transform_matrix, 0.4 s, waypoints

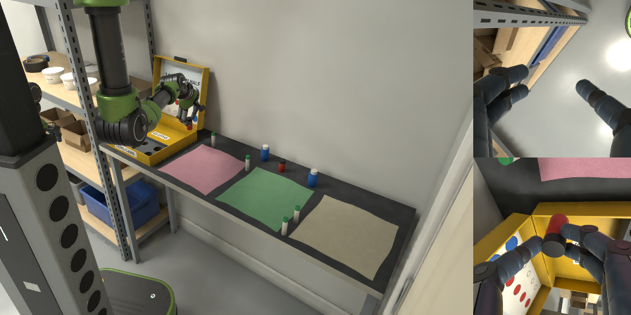R 527 -204 136, 32 15 -93, -88 40 -24, 17, tips 0 -17 145, 12 17 147, -12 17 147. L 269 251 82, 47 8 -88, -87 -15 -48, 50, tips 0 34 145, 12 -32 147, -12 -32 147. Base. Camera -578 -662 718, 82 19 -54, 24 -97 2
right matrix: -0.341 -0.883 0.324 0.527 -0.902 0.404 0.152 -0.204 -0.265 -0.240 -0.934 0.136; gripper: 0.017; thumb: 0.000 -0.017 0.145; index: 0.012 0.017 0.147; middle: -0.012 0.017 0.147
left matrix: 0.171 -0.866 0.471 0.269 -0.985 -0.149 0.083 0.251 -0.002 -0.478 -0.878 0.082; gripper: 0.050; thumb: 0.000 0.034 0.145; index: 0.012 -0.032 0.147; middle: -0.012 -0.032 0.147
base: 0.000 0.000 0.000

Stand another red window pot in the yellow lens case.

right matrix: -0.392 -0.862 0.321 0.488 -0.880 0.453 0.142 -0.039 -0.267 -0.227 -0.937 0.136; gripper: 0.002; thumb: 0.000 -0.009 0.142; index: 0.012 0.011 0.145; middle: -0.012 0.011 0.145
left matrix: 0.171 -0.865 0.471 0.268 -0.985 -0.149 0.083 0.251 -0.001 -0.478 -0.878 0.082; index: 0.012 -0.033 0.147; middle: -0.012 -0.033 0.147
